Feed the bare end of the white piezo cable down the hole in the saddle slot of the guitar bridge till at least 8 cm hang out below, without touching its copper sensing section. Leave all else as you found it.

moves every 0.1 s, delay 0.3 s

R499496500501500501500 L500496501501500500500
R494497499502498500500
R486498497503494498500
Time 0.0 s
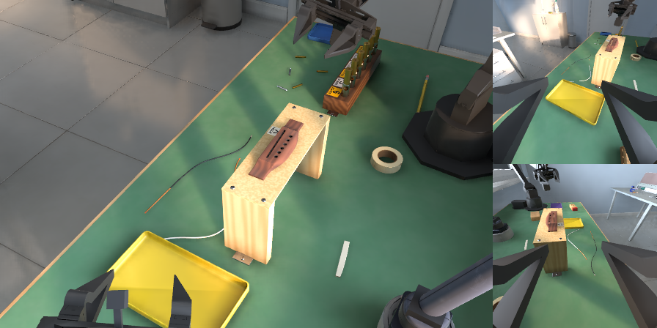C544 R529616444443529423418492557066 L475616322501539592597522490066

R473501494506489495500
R462505490509485493500
R453509485511482492500
R448512480513480491500
R445515474514480491500
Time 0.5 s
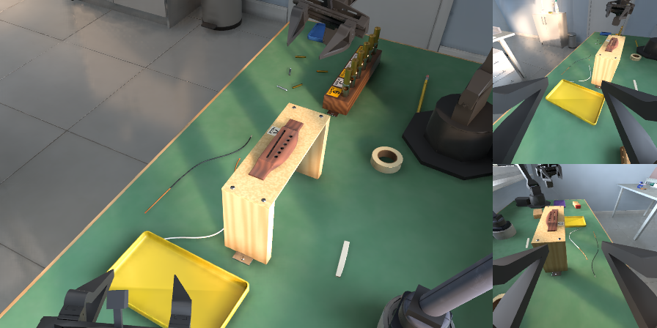C544 R525617443450533420414494551066 L475616322501539592597522490066

R443517468515481492500
R443518462516482494500
R444519456516483496500
R446520451517484497500
R449522447516486498500
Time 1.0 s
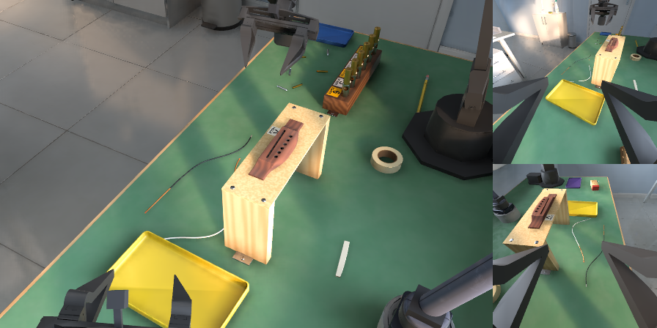C544 R506623435476552418404500528066 L475616322501539592597522490066

R453523444516487500500
R456523441515488501500
R461523439515489502500
R466523438514490503500
R474524443512492504500
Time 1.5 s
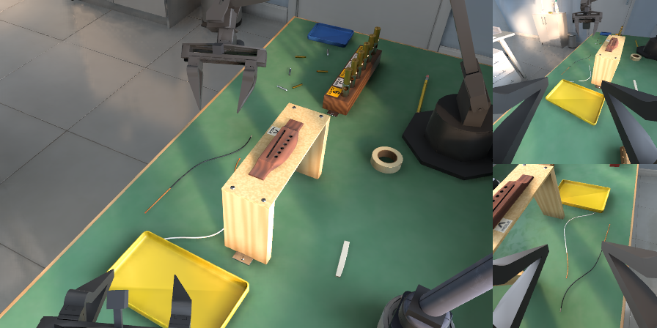C544 R488633416496569428400503509066 L475616322501539592597522490066

R481526450509494505500
R490529462506496505500
R497531473504497504500
R502531483
R506530489
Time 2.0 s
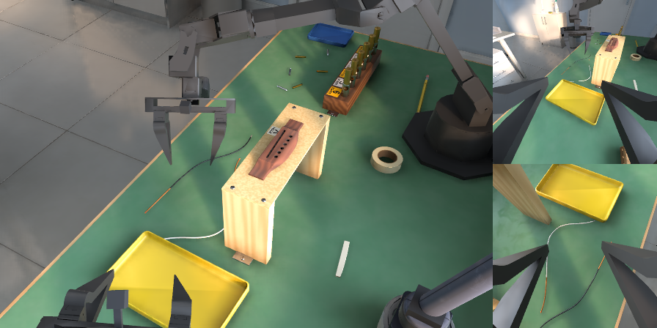C544 R478645395503580440400502497066 L475616322501539592597522490066

R506522493
R503512495
R501503496
hold
hold
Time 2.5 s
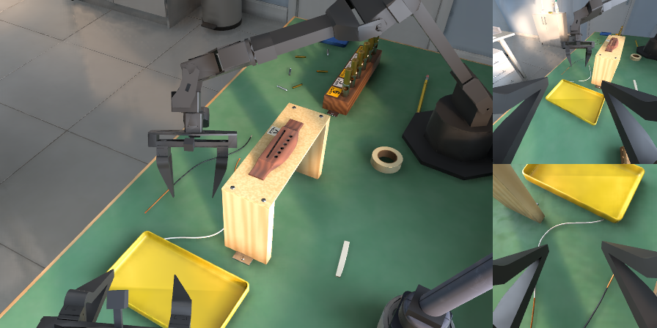C544 R479658390503582443400500495066 L475616322501539592597522490066

R503497497
R508499496
R514500495
R519497493499499502500
R520490492
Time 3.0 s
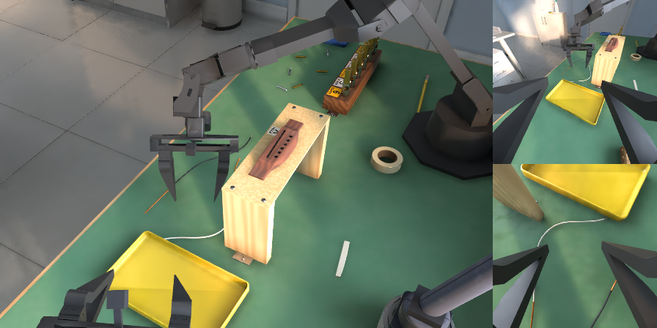C544 R480660389503582443400500495066 L475616322501539592597522490066

R518485492499498505500
R513484493
R506486495
R501487496
R497488497
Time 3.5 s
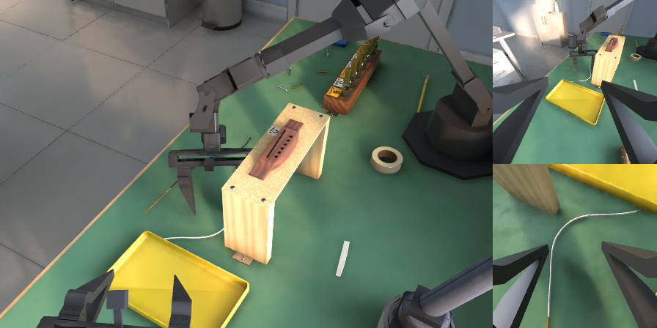C544 R488666388507582443400504494066 L475616322501539592597522490066

R496490497
R497494497
R496496497
R496498497
R496499497
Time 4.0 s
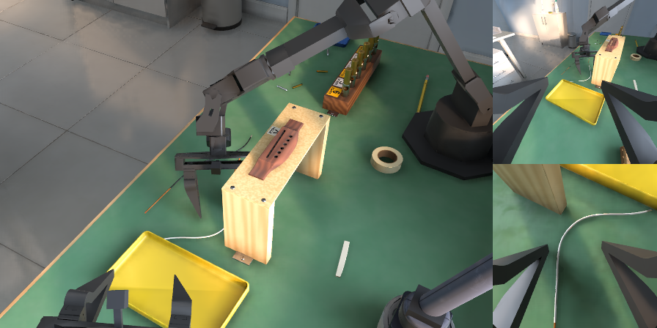C544 R490668388506582443400502493066 L475616322501539592597522490066

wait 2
R498500499500500503494
R499501500500500503460
R499501500500500503460
R497501500500500503460
R495501500500500504460
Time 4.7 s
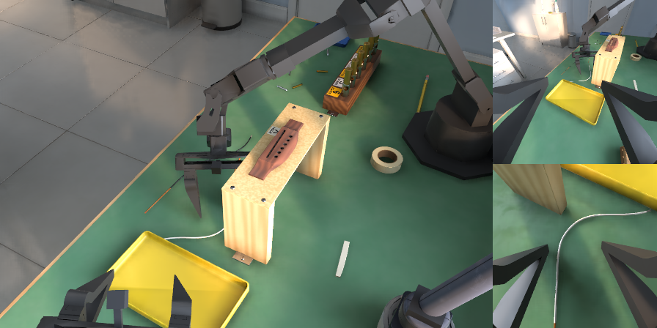C544 R490668388506582443400502493062 L475616322501539592597522490066

R494501500500501503461
hold
hold
hold
hold
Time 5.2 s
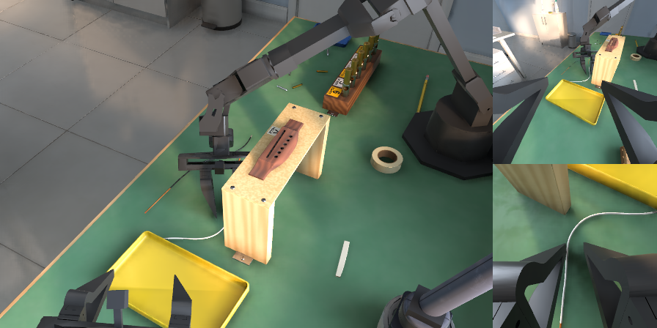C544 R491668387506582442400502493021 L475616322501539592597522490066

hold
R494500501
R492494502
R489487504
R484476506
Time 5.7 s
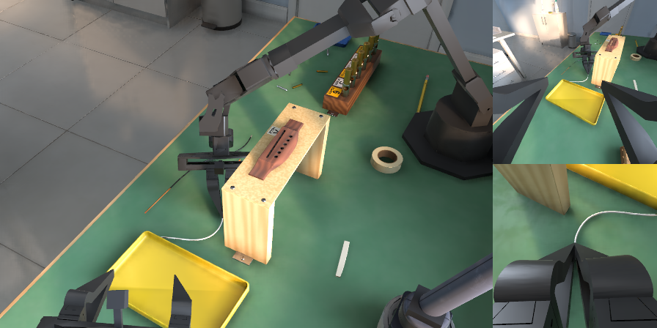C544 R491668387505581442400502493000 L475616322501539592597522490066

R481465509
R477455511
R476447512
R476439511
R480434510500499503500
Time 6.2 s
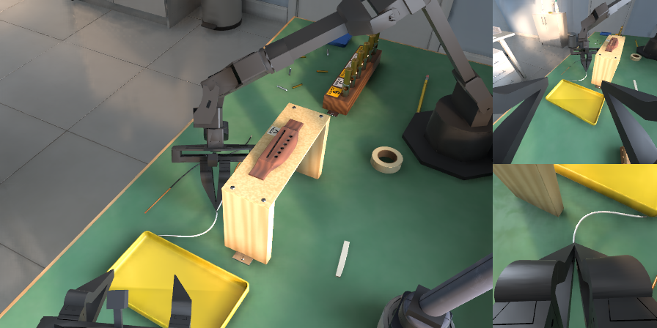C544 R488663389505582443400502494000 L475616322501539592597522490066

R485430508500498503500
R491430507501496505500
R496436506502493507500
R500445507504489510500
R503452508505485513500
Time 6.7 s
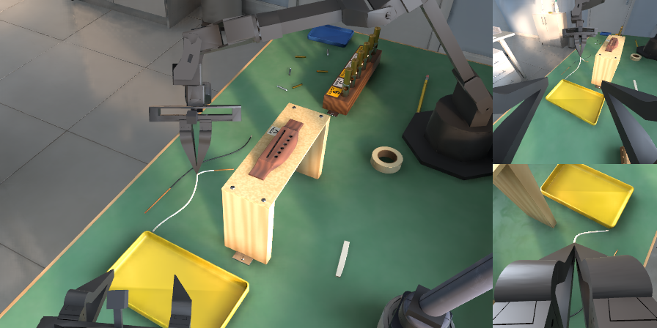C544 R480642392505582443400501493000 L475616322501539592597522490066

R505457508506481516500
R507458507506479518500
R509455507506479518500
R510451507506479519500
R510449508506479519500
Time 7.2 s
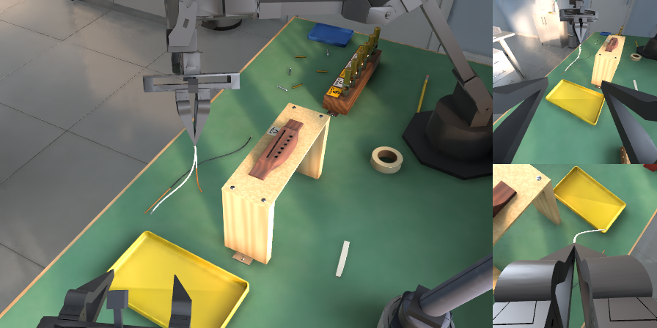C544 R481631396507586449403493475000 L475616322501539592597522490066

R510450508507478519500
R511451509507478518500
R511451509507478518500
R512451510507478517500 L500494503501500500497
R512451510507478517500 L503489512502501498500
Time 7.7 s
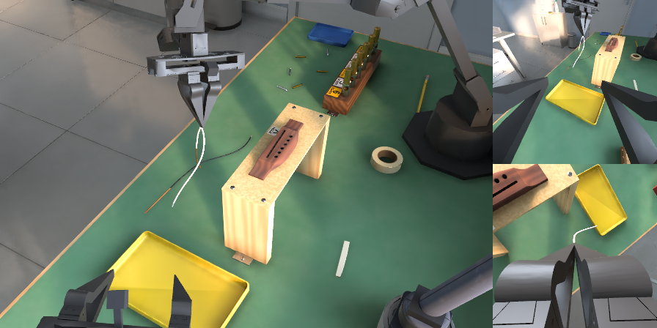C544 R484624399506591459417481448000 L475616322501539592597522490066

R513451510507477517500 L506481524502503495492
R514452510508477516500 L511472540502504491500
R515451511508477516500 L515466553502506488495
R515451511508478515500 L521464561502507487500
R516451512508478515500 L525464566502508487495
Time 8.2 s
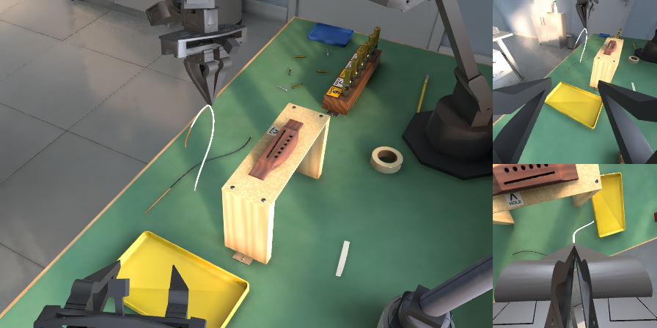C544 R487615403503595469440477423000 L476614325503538592598519489057

R517451513508478514500 L528467567502508487500
R517452513509477514500 L531470567501508487495
R518452513509477513500 L534475566501509487500
R518453513509477513500 L538478565500509486494
R520453514509478512500 L541482564499509486500
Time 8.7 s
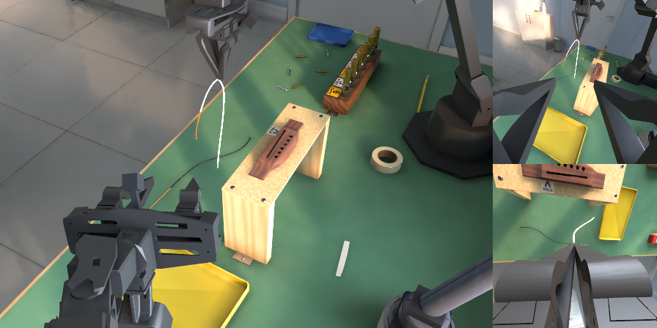C544 R491606408499598480470481407000 L483603348517535592598501481044

R522453514509478512500 L543485562499508486496
R525454511509480511500 L544490559499508488500
R530457506508482510500 L543494556499507490500
R537463498506487508500 L539498552499506492500
R544468491504491506500 L534501548
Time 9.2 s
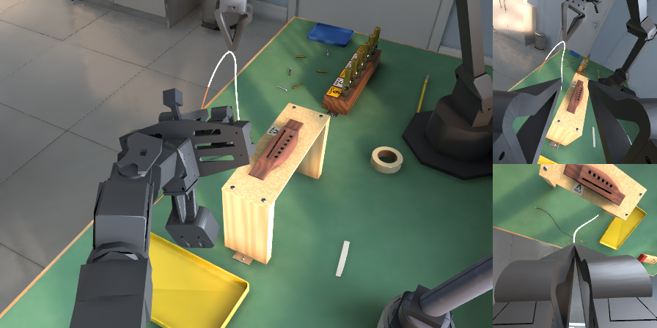C544 R496597413494599492502492400000 L497597372533532589594482472033

R544472487 L528503541501503497500
R540475486 L521502533
R529480491 L513499522
R519483495
hold
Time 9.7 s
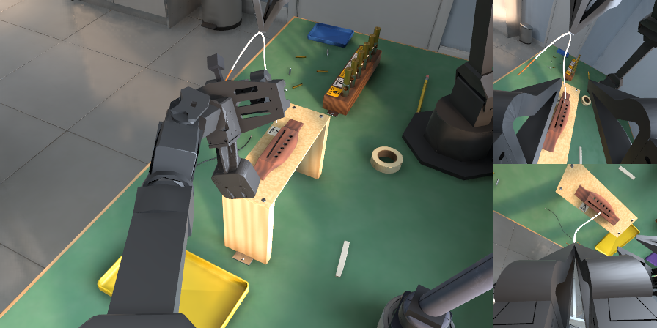C544 R508589411491600498517500401000 L510599390541532586590474467033

hold
hold
hold
hold
hold
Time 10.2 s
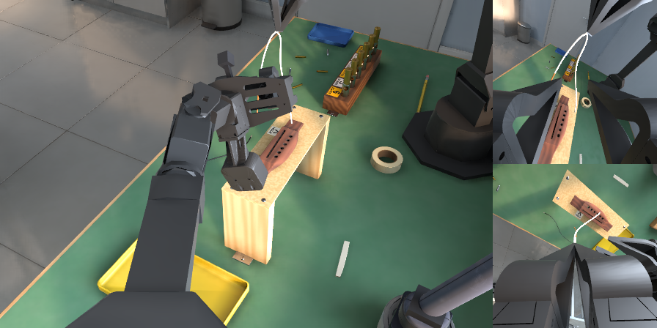C544 R513588409490600498518500402000 L512601394541531585590473466033

hold
hold
hold
hold
hold
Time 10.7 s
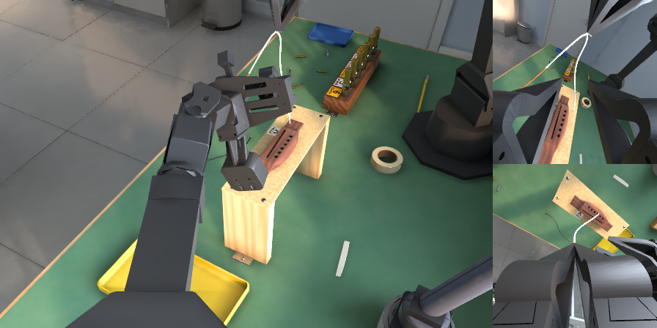C544 R513588409490600498518500402000 L512601394541531585590473466033

hold
hold
hold
hold
hold
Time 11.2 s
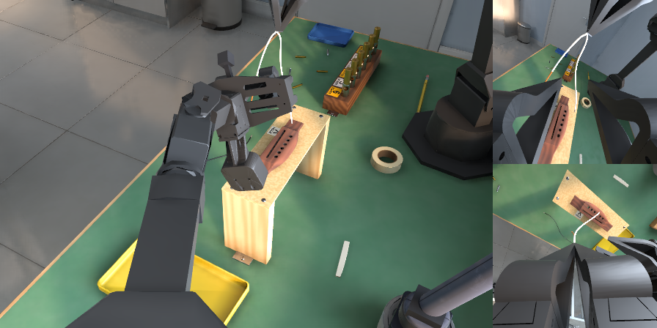C544 R513588409490600498518500402000 L512601394541531585590473466033

hold
hold
hold
hold
hold
